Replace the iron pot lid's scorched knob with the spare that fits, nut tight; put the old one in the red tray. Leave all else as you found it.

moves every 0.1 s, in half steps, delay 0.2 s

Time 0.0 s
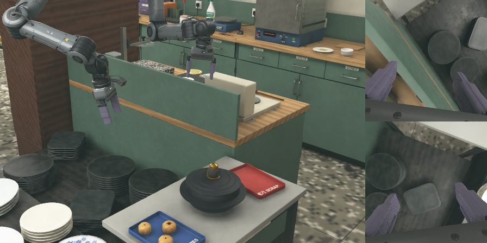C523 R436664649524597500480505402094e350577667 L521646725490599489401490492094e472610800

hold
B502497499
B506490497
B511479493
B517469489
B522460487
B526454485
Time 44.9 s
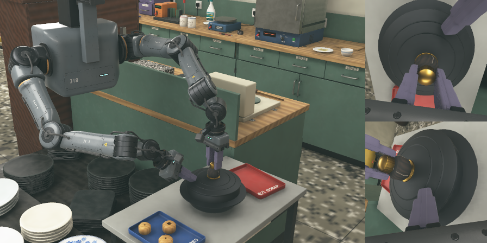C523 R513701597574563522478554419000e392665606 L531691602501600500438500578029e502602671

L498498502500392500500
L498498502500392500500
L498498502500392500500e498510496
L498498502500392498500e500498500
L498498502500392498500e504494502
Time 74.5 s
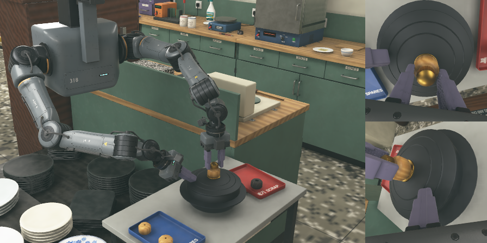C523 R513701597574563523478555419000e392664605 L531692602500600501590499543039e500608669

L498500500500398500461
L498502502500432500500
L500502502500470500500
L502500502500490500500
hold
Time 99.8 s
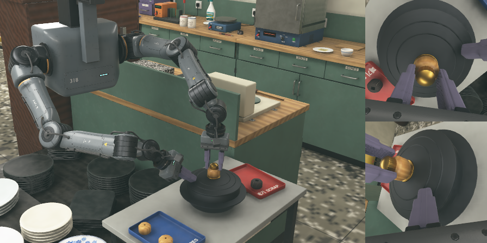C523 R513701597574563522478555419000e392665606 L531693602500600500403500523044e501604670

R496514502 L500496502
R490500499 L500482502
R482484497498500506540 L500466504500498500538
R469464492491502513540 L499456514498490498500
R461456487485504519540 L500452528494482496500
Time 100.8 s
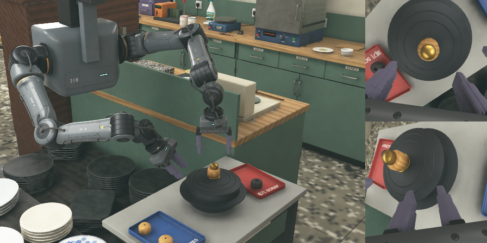C523 R502692594561578510466538414044e390659600 L531681610505600494400506505094e514592685

R455466487480506528500e504392450 L497480546486470497500
R455470487480506526500e498372448 L499480546486470497500
R455474483482506523500e501378464 L499482544486470497500
R465480489487504519500e509404483 L497482542486472499500
R477486494493502513500e508436493 L499484540488476499500
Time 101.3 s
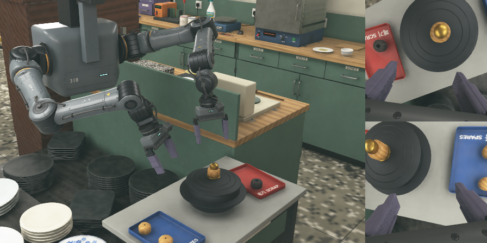C523 R490683591541591490455511411094e391636588 L530675623513598483404509475094e525589706

R488494497496500506500 L500488530490482499500
L497492518494488500500
R500500500500500502500 L499496508498494500500
hold
hold
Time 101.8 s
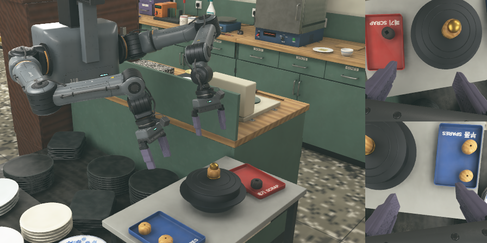C523 R484680589532593483453500412094e392621586 L529671632518595476411506455094e529589719

hold
L498502500
hold
hold
hold
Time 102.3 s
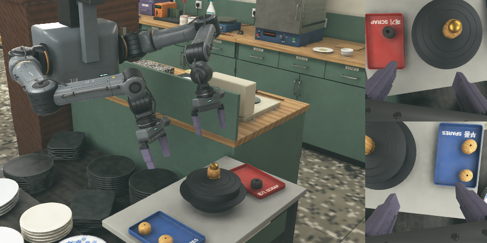C523 R484680589531594483453500412094e392621586 L530671632519595476411506455094e529589720

hold
hold
hold
hold
hold
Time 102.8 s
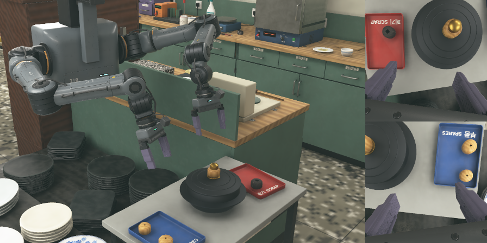C523 R484680589531594483453500412094e392621586 L530671632519595476411506455094e529589720

done
